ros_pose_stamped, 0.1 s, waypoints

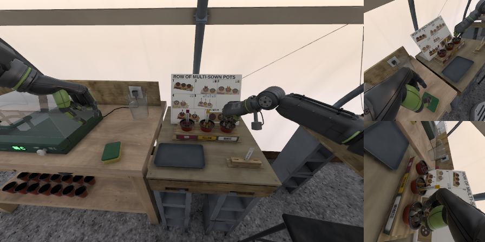R 610 -201 108, 43 -18 -88, 38 92 0, 2, tips 15 34 124, 16 59 124, 6 44 74, -10 40 66, -21 39 59. L 403 306 253, -10 -24 -97, -94 34 1, 12, tips 15 -28 124, 15 -66 125, 6 -43 75, -10 -40 66, -21 -39 60. Base. Camera 112 4 461, 81 5 -58, 6 -100 0
right_pose: {position: {x: 0.6104, y: -0.2005, z: 0.1084}, orientation: {x: 0.189, y: 0.952, z: -0.046, w: 0.237}}
right_gripper: {position: 0.0025}
right_thumb: {thumb_x: 0.0152, thumb_y: 0.0340, thumb_z: 0.1236}
right_index: {index_x: 0.0158, index_y: 0.0592, index_z: 0.1244}
right_middle: {middle_x: 0.0062, middle_y: 0.0437, middle_z: 0.0736}
right_ring: {ring_x: -0.0099, ring_y: 0.0404, ring_z: 0.0657}
right_little: {little_x: -0.0213, little_y: 0.0391, little_z: 0.0593}
left_pose: {position: {x: 0.4029, y: 0.3057, z: 0.2529}, orientation: {x: 0.568, y: -0.812, z: 0.072, w: 0.111}}
left_gripper: {position: 0.0119}
left_thumb: {thumb_x: 0.0148, thumb_y: -0.0277, thumb_z: 0.1239}
left_index: {index_x: 0.0153, index_y: -0.0659, index_z: 0.1253}
left_middle: {middle_x: 0.0060, middle_y: -0.0432, middle_z: 0.0746}
left_ring: {ring_x: -0.0101, ring_y: -0.0400, ring_z: 0.0659}
left_little: {little_x: -0.0213, little_y: -0.0388, little_z: 0.0598}
base: {forward: 0.0000, left: 0.0000, turn_left: 0.000}

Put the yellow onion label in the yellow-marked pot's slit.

right_pose: {position: {x: 0.6123, y: -0.2007, z: 0.0937}, orientation: {x: 0.188, y: 0.951, z: -0.050, w: 0.240}}
right_gripper: {position: 0.0000}
right_thumb: {thumb_x: 0.0155, thumb_y: 0.0410, thumb_z: 0.1221}
right_index: {index_x: 0.0161, index_y: 0.0531, index_z: 0.1230}
right_middle: {middle_x: 0.0063, middle_y: 0.0436, middle_z: 0.0696}
right_ring: {ring_x: -0.0098, ring_y: 0.0403, ring_z: 0.0620}
right_little: {little_x: -0.0212, little_y: 0.0391, little_z: 0.0555}
left_pose: {position: {x: 0.4028, y: 0.3060, z: 0.2528}, orientation: {x: 0.568, y: -0.812, z: 0.072, w: 0.112}}
left_gripper: {position: 0.0110}
left_thumb: {thumb_x: 0.0155, thumb_y: -0.0285, thumb_z: 0.1239}
left_index: {index_x: 0.0146, index_y: -0.0654, index_z: 0.1256}
left_ring: {ring_x: -0.0099, ring_y: -0.0399, ring_z: 0.0658}
left_little: {little_x: -0.0206, little_y: -0.0391, little_z: 0.0594}
base: {forward: 0.0001, left: 0.0009, turn_left: -0.001}
